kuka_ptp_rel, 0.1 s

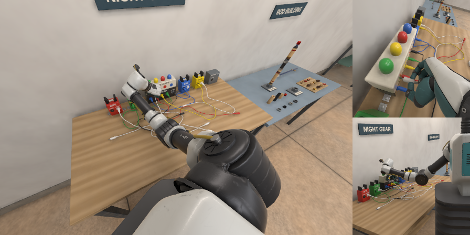R joints 41 16 65 -24 -96 113, 569 -481 100, 41 -9 -91, -46 -88 -12, 0, tips 17 36 106, 18 57 107, 6 45 62, -10 43 56, -22 42 51. Torso joints 378. Base. Head -51 49. Camera 50 -65 627, 40 -51 -76, -78 -62 1

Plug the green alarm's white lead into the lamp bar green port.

PTP_REL {A1 1.03, A2 -0.20, A3 -1.77, A4 -0.42, A5 -0.02, A6 0.56}
SET_thumb({thumb_x 0.5, thumb_y 2.5, thumb_z -2.5})
SET_index({index_x 0.5, index_y -2.5, index_z -2.9})
